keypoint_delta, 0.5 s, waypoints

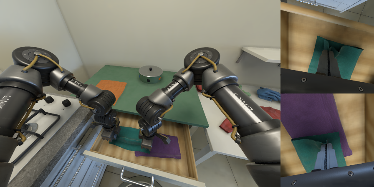R 38 550 206, -1 100 0, -22 0 -98, 2. L -151 558 247, 0 100 0, 22 0 98, 2. Base. Head -1 41. Camera 1318, 0 66 75, 100 0 0

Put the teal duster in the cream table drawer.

R499505502503501502500501493 L500508501501499504499499495 B500500500
